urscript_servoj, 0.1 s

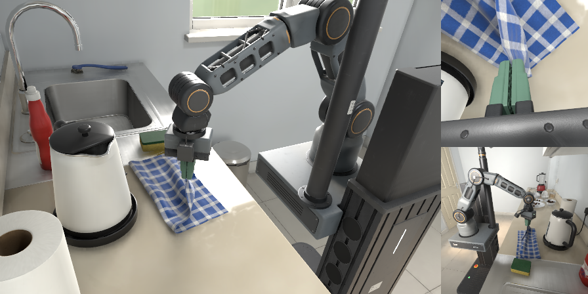R joints -93 27 91 -1 61 126, 33 489 108, 1 1 -100, -53 -85 -1, 1. Torso joints 500. Camera -525 713 557, 74 -40 -54, -44 -90 7
servoj([-1.6285, 0.4766, 1.5952, -0.0098, 1.0638, 2.1908])
rq_move(252)
set_torso([0.500])

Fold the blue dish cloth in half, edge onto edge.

servoj([-1.6530, 0.4353, 1.7053, -0.0008, 0.9926, 2.2441])
rq_move(255)
